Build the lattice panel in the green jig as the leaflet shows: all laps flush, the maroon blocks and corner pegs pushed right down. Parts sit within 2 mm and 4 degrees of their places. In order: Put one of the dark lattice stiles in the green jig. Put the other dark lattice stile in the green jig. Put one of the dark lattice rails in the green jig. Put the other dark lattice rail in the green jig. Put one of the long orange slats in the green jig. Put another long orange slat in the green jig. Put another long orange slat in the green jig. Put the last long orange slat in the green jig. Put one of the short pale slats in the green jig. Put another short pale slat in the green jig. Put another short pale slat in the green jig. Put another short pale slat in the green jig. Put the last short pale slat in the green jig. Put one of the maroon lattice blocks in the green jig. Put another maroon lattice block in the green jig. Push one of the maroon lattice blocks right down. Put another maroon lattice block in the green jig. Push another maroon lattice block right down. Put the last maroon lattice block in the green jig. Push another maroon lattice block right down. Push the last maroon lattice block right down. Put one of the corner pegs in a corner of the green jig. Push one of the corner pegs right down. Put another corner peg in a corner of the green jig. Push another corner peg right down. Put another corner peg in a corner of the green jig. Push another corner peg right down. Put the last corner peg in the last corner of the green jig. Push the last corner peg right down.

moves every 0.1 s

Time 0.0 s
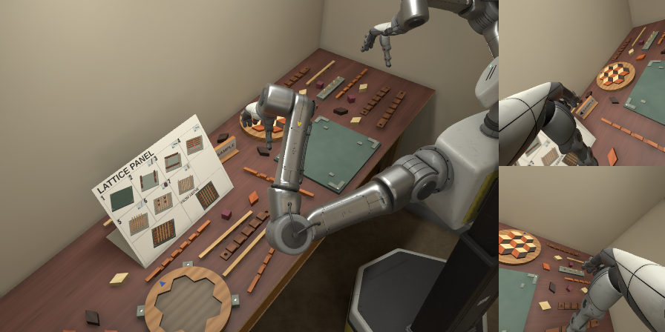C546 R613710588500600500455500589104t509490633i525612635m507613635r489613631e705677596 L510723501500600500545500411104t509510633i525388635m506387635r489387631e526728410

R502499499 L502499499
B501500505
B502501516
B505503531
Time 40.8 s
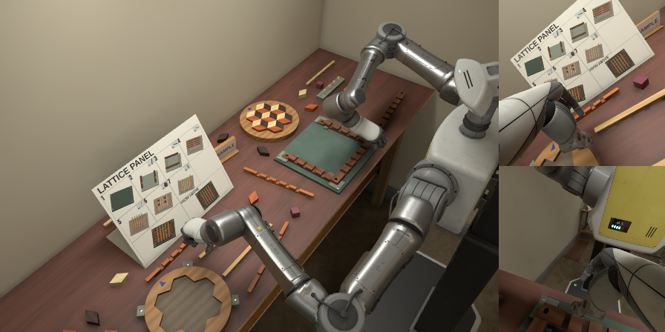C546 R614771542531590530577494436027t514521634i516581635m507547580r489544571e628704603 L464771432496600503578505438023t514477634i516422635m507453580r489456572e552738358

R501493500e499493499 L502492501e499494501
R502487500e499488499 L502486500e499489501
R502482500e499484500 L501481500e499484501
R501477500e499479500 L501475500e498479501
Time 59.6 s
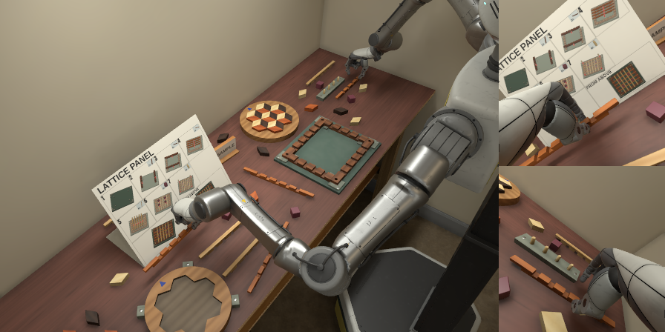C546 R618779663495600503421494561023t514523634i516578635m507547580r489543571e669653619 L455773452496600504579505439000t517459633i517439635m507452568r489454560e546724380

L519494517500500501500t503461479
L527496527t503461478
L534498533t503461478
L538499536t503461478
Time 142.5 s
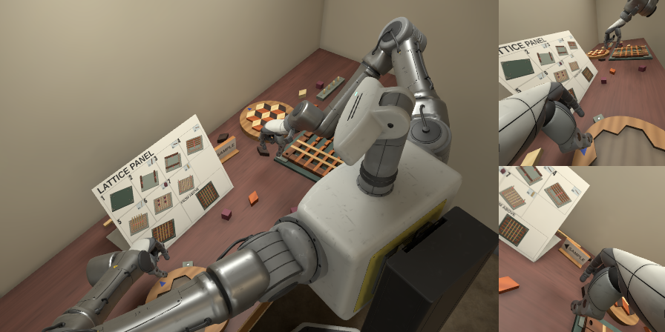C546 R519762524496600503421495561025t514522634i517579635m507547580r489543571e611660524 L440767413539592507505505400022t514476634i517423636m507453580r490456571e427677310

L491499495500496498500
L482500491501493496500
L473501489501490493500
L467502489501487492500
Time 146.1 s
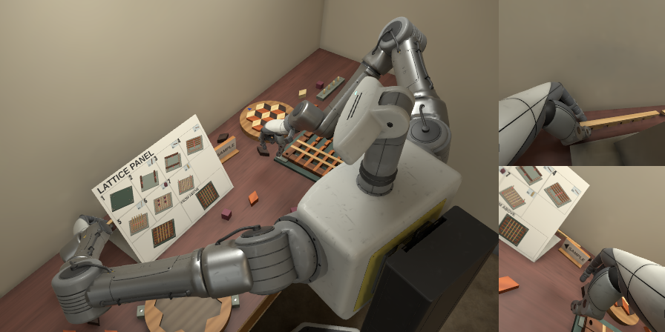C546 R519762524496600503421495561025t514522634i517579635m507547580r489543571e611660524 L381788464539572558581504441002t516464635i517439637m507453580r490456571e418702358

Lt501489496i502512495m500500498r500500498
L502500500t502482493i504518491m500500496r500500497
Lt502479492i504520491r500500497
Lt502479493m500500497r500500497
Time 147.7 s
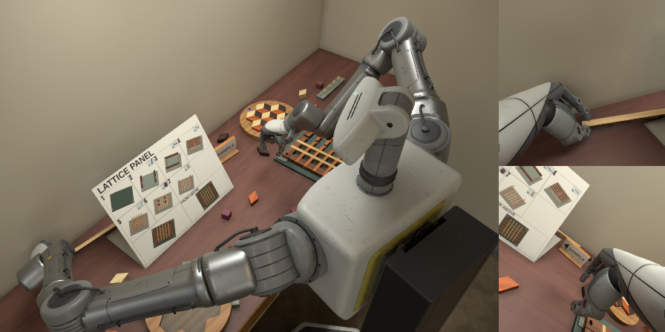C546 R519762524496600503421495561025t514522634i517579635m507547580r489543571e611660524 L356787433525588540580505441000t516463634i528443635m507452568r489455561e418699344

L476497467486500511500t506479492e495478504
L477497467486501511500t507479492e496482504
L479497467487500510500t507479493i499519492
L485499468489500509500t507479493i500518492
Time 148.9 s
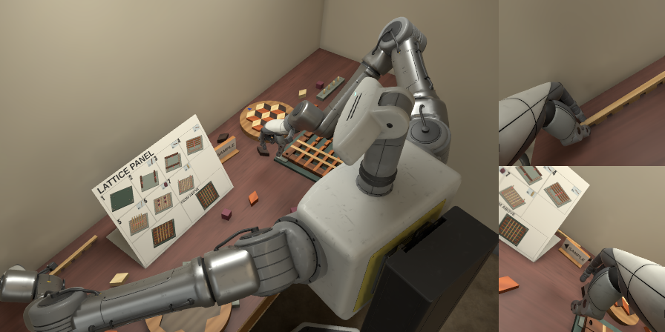C546 R519762524496600503421495561025t514522634i517579635m507547580r489543571e611660524 L341788407502599511579506439000t516462634i517440635m507452568r489454560e418692337

L502499500t502495499i501505499
L502500500t500501500i500499500
hold
hold
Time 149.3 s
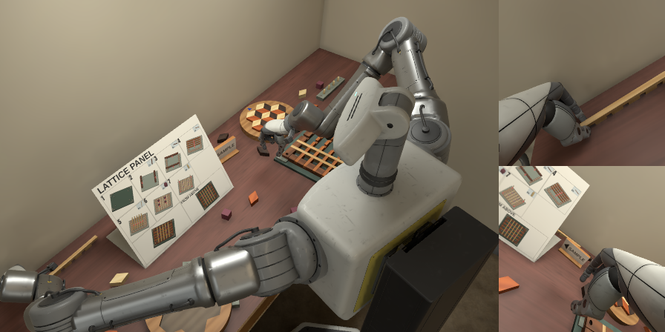C546 R519762524496600503421495561025t514522634i517579635m507547580r489543571e611660524 L341788407502599511579506439003t516464634i517438636m507452568r489454560e418692337

Lt500501500i500499500
Lt500502500i500497500
L503496499t499507499i499491499m500501503r500501503
L503493500t499509500i499490500m500501505r500501506
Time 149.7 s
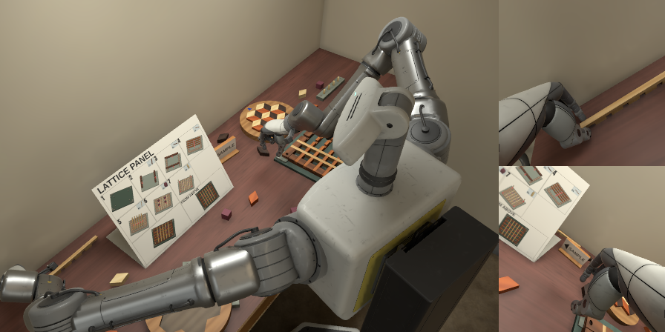C546 R519762524496600503421495561025t514522634i517579635m507547580r489543571e611660524 L341787407502599511579506439010t515468634i517433635m507452569r489454561e418692336

L507490506498499501500t499506500i499492500m500501509r500501506
L513487514496498503500t500501500r500501506
L521484525495498504500t500499500r500501505
L528482535495498504500m500500502r500501504
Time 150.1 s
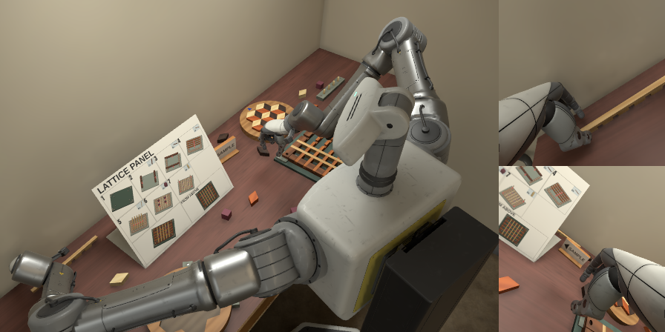C546 R519762524496600503421495561025t514522634i517579635m507547580r489543571e611660524 L348782415497600505580505441016t515472634i516427636m507453577r489456569e419693334

L530485538i500501500m500500502r500501503
L528491535m499500502e497503515
L521496526m499500502e497504515
L513498516m500500502
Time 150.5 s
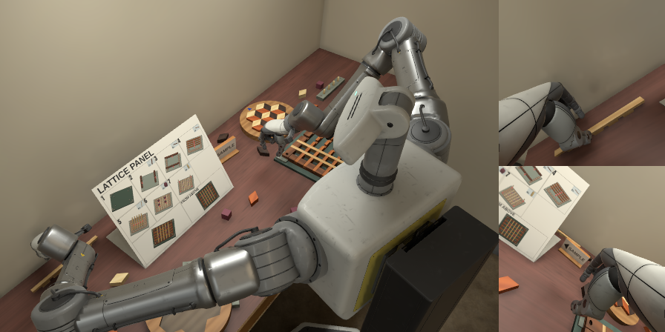C546 R519762524496600503421495561025t514522634i517579635m507547580r489543571e611660524 L358779428496600503581505441015t515472634i516427636m506453579r489457571e418694338

L507499507
hold
hold
hold
L502505499t500497500i500504500
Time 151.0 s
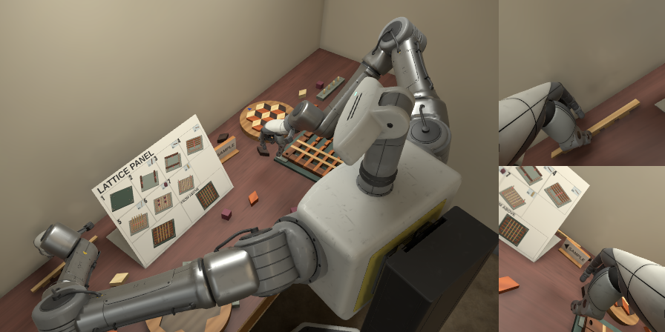C546 R519762524496600503421495561025t514522634i517579635m507547580r489543571e611660524 L358779429496600504581505441015t515472634i516427636m507453580r489457571e418695338

L502512499t501496500i500505500
L501516499500501501500i500506500
L501516500t500496500i500506500
L502512500i501506500
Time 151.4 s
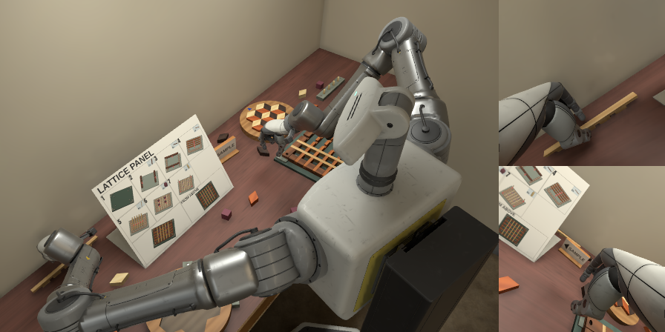C546 R519762524496600503421495561025t514522634i517579635m507547580r489543571e611660524 L358785429496600503580506440008t516467634i517434636m507453580r489457571e419700340

L502507499500500500500t501497501i501506500
L502503499t501497500i501506500
L501501500t501496500i501506500
L501500500t500498499i500503499
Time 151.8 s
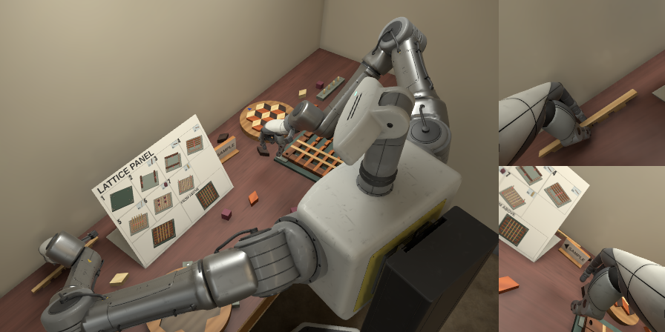C546 R519762524496600503421495561025t514522634i517579635m507547580r489543571e611660524 L359788429496600503580505440003t516465635i518439637m507453580r489457571e419702340

Lt502482494i503518492m500500498r500500498
Lt504465484i506533481m500500496r500500497
L501497500t506455475i509542471r500500497
L501489499t506456475i509541472m500500497r500500497
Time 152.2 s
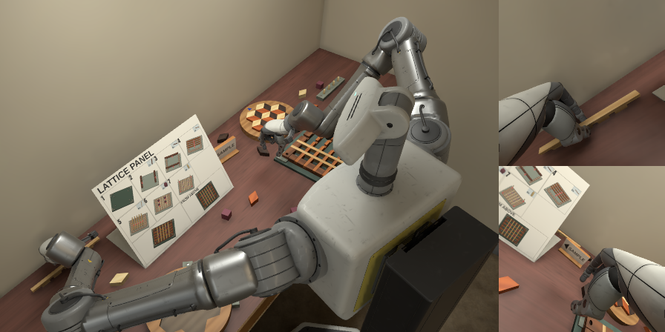C546 R519762524496600503421495561025t514522634i517579635m507547580r489543571e611660524 L359788429496600503580505440000t516463634i518442635m507453577r489457569e419702340

L502479498t506456476m500500497r500500497
L504467495500502500500t506458477i509542472m500500497r500500497
L506460489500504500500t505459477m500500497r500499497
L511460479500509500500t505459477m500500497r500499497
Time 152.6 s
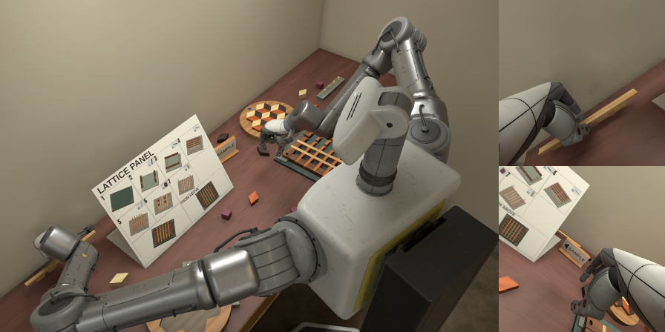C546 R519762524496600503421495561025t514522634i517579635m507547580r489543571e611660524 L360776427495600504578506438000t517461633i518440635m507453573r489456565e418692335

L516463470500513500500t505459477m500500497r500499497
L521466465500515499500t505459477m500500497r500499497e507452468
L525469465500517499500t505459477m500500497
L530469469500518499500t505459477i510543471m500499498r500499498
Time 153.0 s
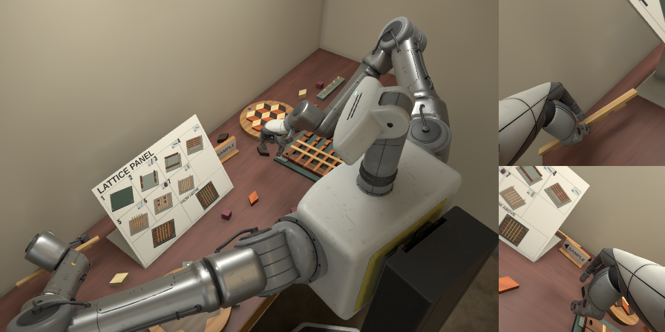C546 R519762524496600503421495561025t514522634i517579635m507547580r489543571e611659524 L368761413496600505563507423000t517461633i518440635m507453570r489455561e422673320

L535472474499518499500t505459477m500499498r500498499
L540474480499519499500t505459477m500499499
L545478487500519499500t505459477
L550484493500518499500t505459478
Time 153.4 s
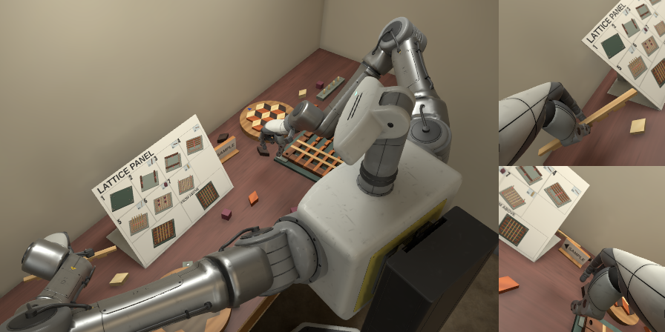C546 R519762524496600503421495561025t514522634i517579635m507547580r489543571e611660524 L384750405497600505539506408000t517461633i517440635m507452568r489453560e428657310

L554491498500518499500t505459478i510544471
L555500503500517499500t505459478
L555508505500517499500t505459478
L555515506500516499500t505460478
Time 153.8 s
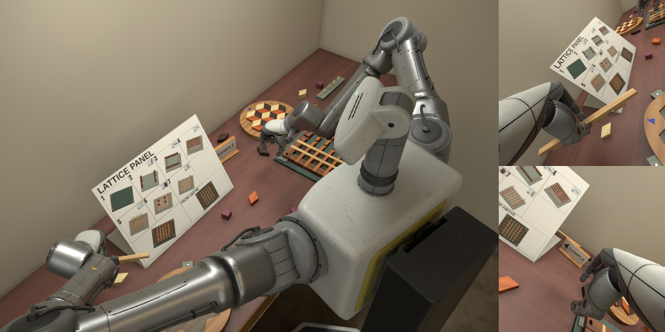C546 R519762524496600503421495561025t514522634i517579635m507547580r489543571e611660524 L406749405498600506515506401000t517461633i518440635m507452568r489453560e432652307

L554521505500516499500t505460478
L552526502500516499500t505460478
L548529500500515499500t505460478
L544530498500514499500t505460478
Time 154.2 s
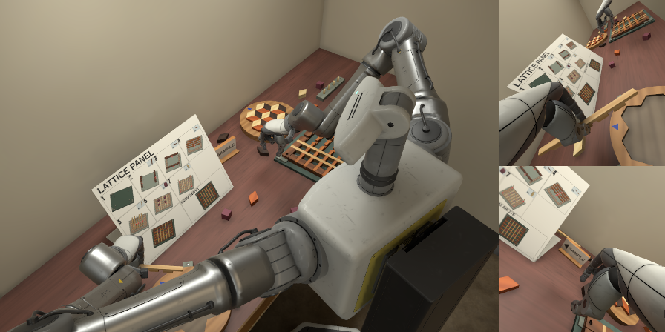C546 R519762524496600503421495561025t514522634i517579635m507547580r489543571e610660524 L428760407500600505492505400000t517461633i518440635m507452568r489453560e429659308

L539528496500513499500t505460478
L528521496500510499500t505460478
L517512497500506500500t505460478
L509505498t505460478
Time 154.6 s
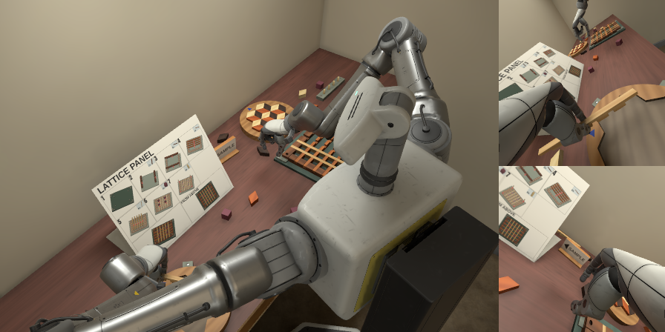C546 R519762524496600503421495561025t514522634i517579635m507547580r489543571e610660524 L439769406501600505477505403000t517461633i518440635m507452568r489453560e427667309

Lt505460478
L502500499500500499500t505460478
Lt504460478
L501499500t504460478
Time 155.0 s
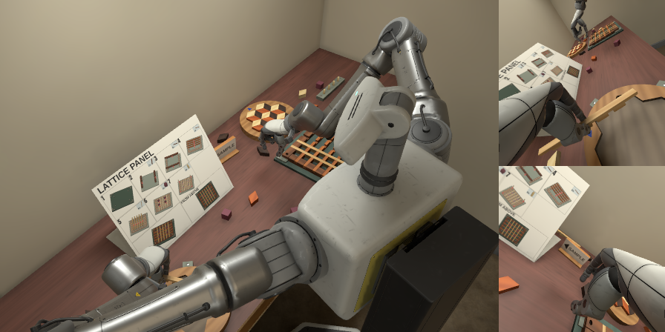C546 R519762524496600503421495561025t514522634i517579635m507547580r489543571e611660524 L440770405502600505477505403000t517461633i518440635m507452568r489453560e427668309

Lt504460478
Lt504460478
Lt504460478 B501496500
Lt504460478i510544470 B501488500
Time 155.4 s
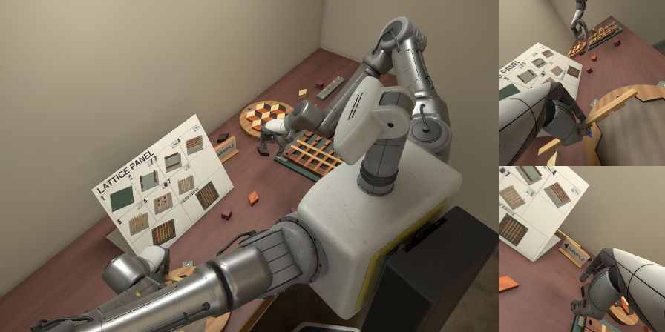C546 R520762524496600503421495561025t514522634i517579635m507547580r489543571e611660525 L441770406502600505477506403000t517461633i518440635m507452568r489453560e427668310

Lt504460478 B502479500
Lt504460478 B504471500
L504498501500500501500t504460478 B505464500
Lt504460478 B505457500
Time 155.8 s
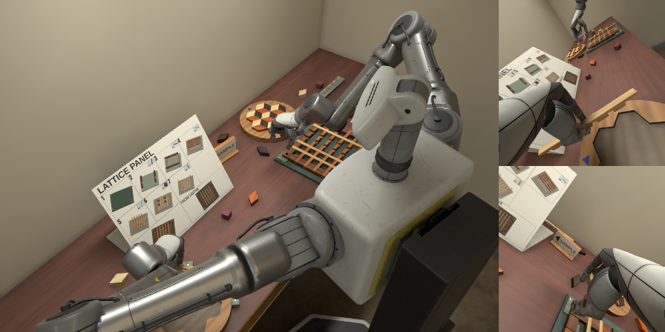C546 R530762534496600503421495561025t514522634i517579635m507547580r489543571e620660533 L451770416501600505476505403000t517461633i518440635m507452568r489453560e436668318

Lt504460478 B506450500
Lt504460478 B507444500
Lt504460478 B507440500
Lt504460478 B508436500
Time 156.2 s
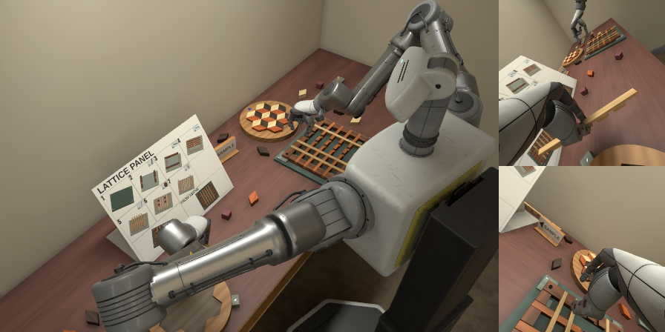C546 R548762552496600503421495561025t514522634i517579635m507547580r489543571e637660550 L469770433501600505476506403000t517461633i518440635m507452568r489453560e454668335

Lt504460478 B508433500
Lt504460478 B508431500
Lt504460478 B509430500
Lt504460478 B509431500
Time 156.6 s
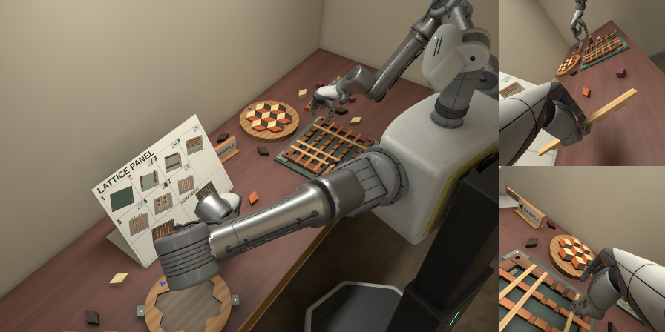C546 R570762573496600503421495561025t514522634i517579635m507547580r489543571e659660571 L491770454501600505477506403000t517461633i518440635m507452568r489453560e475668356

Lt504460478 B508433499
Lt504460478 B508435499
L501499499t504460478 B508439500
Lt504460478 B507444500
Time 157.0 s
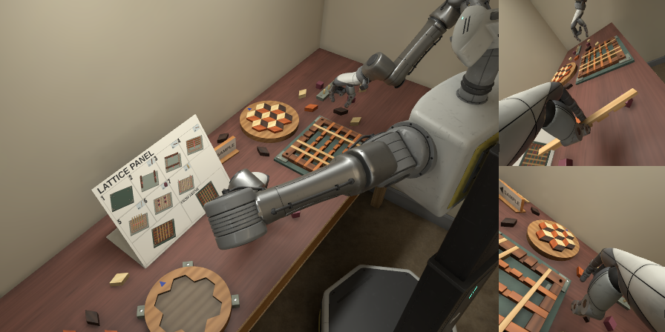C546 R591762593496600503421495561025t514522634i517579635m507547580r489543571e679660591 L511770474501600505476505403000t517461633i518440635m507452568r489453560e496668376

Lt504460478 B506449500
Lt504460478 B505455500
Lt504460479 B504462500
Lt504460479 B504470500
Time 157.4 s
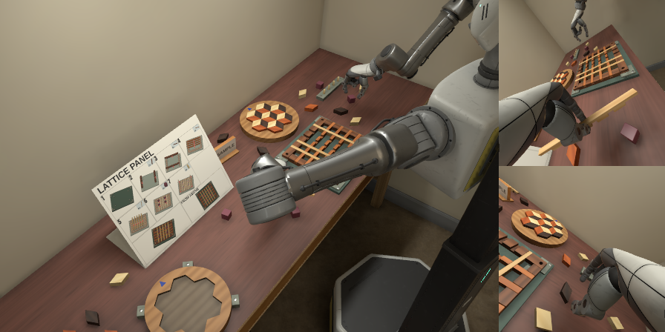C546 R605762606496600503421495561025t514522634i517579635m507547580r489543571e694660605 L525769488501600505476505403000t517461633i518440635m507452568r489453560e511668390

Lt503460479 B503478500
Lt503460479i510545470 B502486500
Lt503460479
Lt503460479
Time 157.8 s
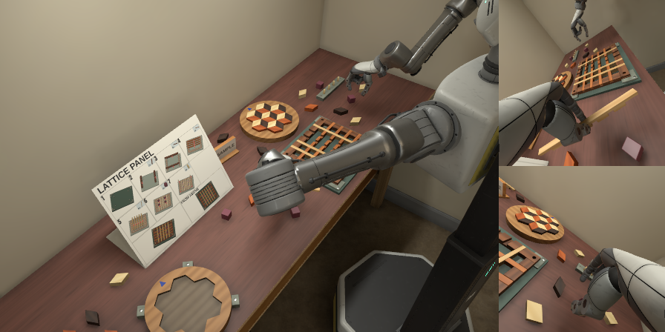C546 R608762609496600503421495561025t514522634i517579635m507547580r489543571e699660610 L529770491501600505476505403000t517461633i518440635m507452568r489453560e515668395

Lt503460479
Lt503460479
Lt503460479
Lt503460479
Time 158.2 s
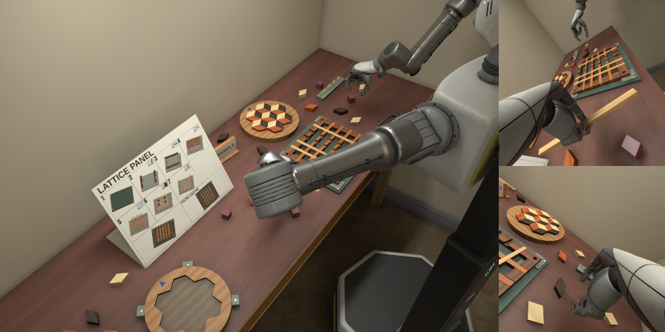C546 R607762609496600503421495561025t514522634i517579635m507547580r489543571e699660610 L528770491501600505476506403000t517461633i518440635m507452568r489453560e515668395

Lt503460479
Lt503460479
Lt503460479
Lt503460479
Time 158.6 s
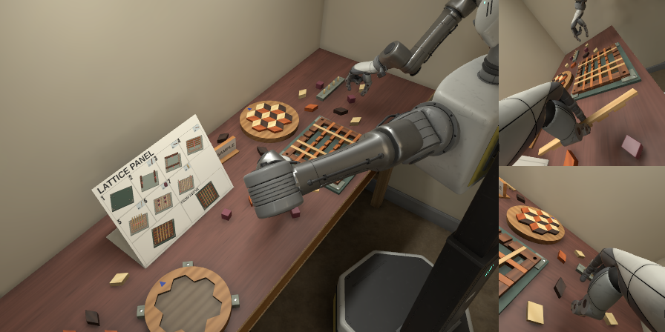C546 R607762609496600503421495561025t514522634i517579635m507547580r489543571e699660610 L528770491501600505476506403000t517461633i518440635m507452568r489453560e515668395

L502499500t503460479
L506499505500501500500t503460479
L511500511500502500500t503460478i510545469
L519501522500505500500t503460479
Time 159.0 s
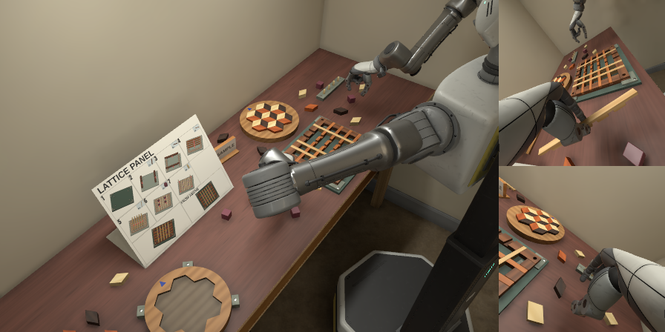C546 R608762609496600503421495561025t514522634i517579635m507547580r489543571e699660609 L531770494502600505474505404000t517461633i518440635m507452568r489453560e514670396

L526501532500507501500t503460479
L532502539500508501500t503460479
L535502542500508500500t503460479
L536501542500508500500t503460479
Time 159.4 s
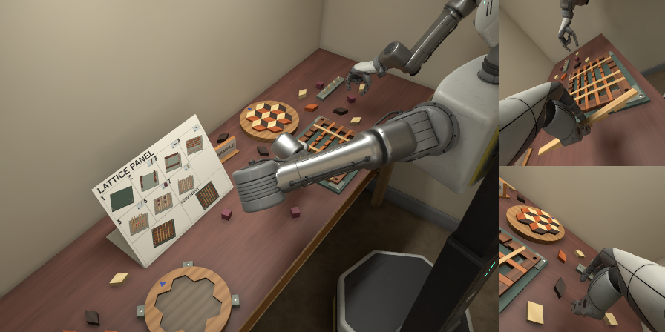C546 R607762609496600503421495561025t514522634i517579635m507547580r489543571e699660609 L545772512502600505463505407000t517461633i518440635m507452568r489453560e508682410

L536501543500509500500t503460479
L536501543501509500500t503460479
L536501543501508500500t503460479
L535502543500508500500t503460479e498520558
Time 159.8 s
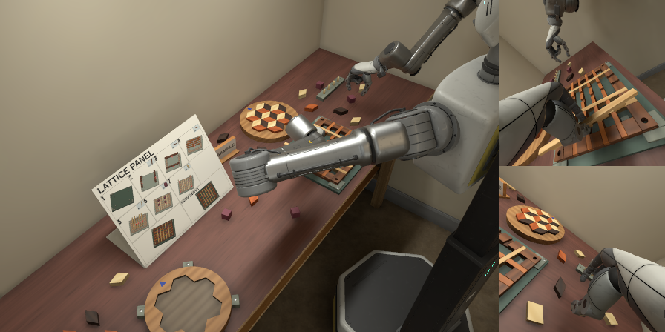C546 R608762609496600503421495561025t514522634i517579635m507547580r489543571e699660609 L560773531503600504451505413000t517461633i518440635m507452568r489453560e505695432

L535502543500509500500t503460479e501515560
L532503539501508500500t503460479e505513555
L529504535501507500500t503460479
L521508524501505500500t503460479
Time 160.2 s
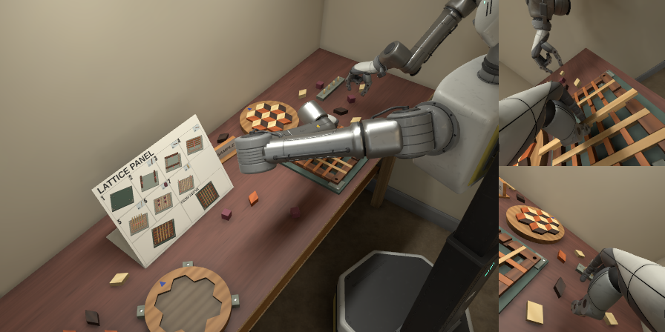C546 R608762609496600503421495561025t514522634i517579635m507547580r489543571e699660609 L574775548503600504441505420000t517461633i518440635m507452568r489453560e506701456

L513511514501503500500t503460479
L506512505t503461479
L502509501t503461479
L500504499t503461479
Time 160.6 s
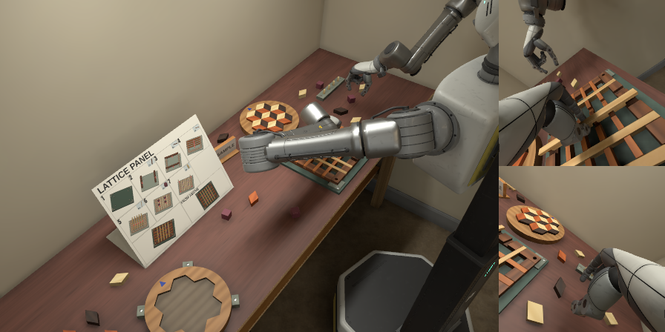C546 R608762609496600503421495561025t514522634i517579635m507547580r489543571e699660609 L576780551504600504439505421000t517461633i518440635m507452568r489453560e509705461

Lt502460479
Lt502461479
Lt502461479
Lt502461479
Lt502461479
L500500499t502461479
L500500498t502461479
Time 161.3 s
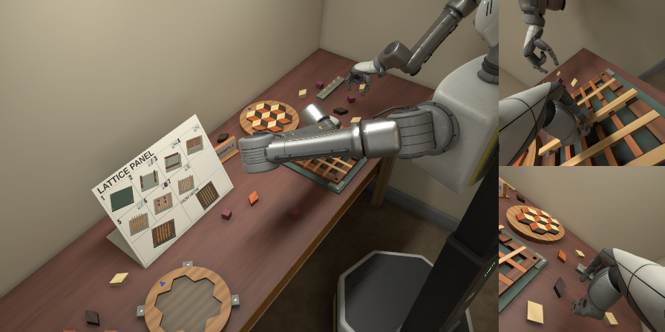C546 R608762609496600503421495561025t514522634i517579635m507547580r489543571e699660609 L576780551504600504440506421000t517461633i518440635m507452568r489453560e509706461

Lt502461479
L500499499t502461479
Lt502461479
Lt502461479
L500500499t502461479
L500502500t502461479
